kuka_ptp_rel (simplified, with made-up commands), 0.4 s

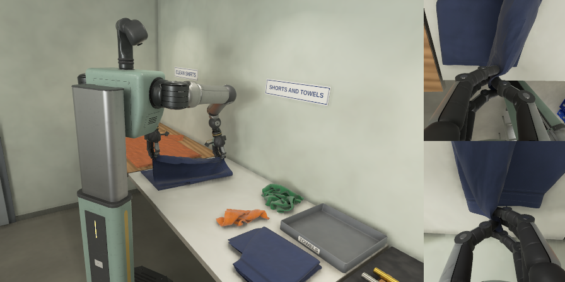R joints 89 20 -120 69 -67 -3 81, 635 -232 105, 11 -21 -97, 51 85 -12, 0, tips 0 -1 141, 23 3 144, 0 16 148, -23 -4 142. L joints 93 20 -113 131 -65 -11 -104, 313 45 164, -5 -10 -99, -51 -85 11, 0, tips 0 3 142, 23 -1 144, 0 -15 148, -23 4 141. Torso joints 845. Base. Camera -891 -842 722, 87 39 -30, 42 -91 5

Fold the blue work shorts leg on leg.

R: PTP_REL {A1 1.74, A2 6.01, A3 1.08, A4 6.99, A5 0.69, A6 -1.34, A7 0.36}
R: GRIP(0.4)
L: PTP_REL {A1 1.97, A2 -9.48, A3 3.99, A4 0.53, A5 -3.95, A6 2.54, A7 10.82}
L: GRIP(0.0)
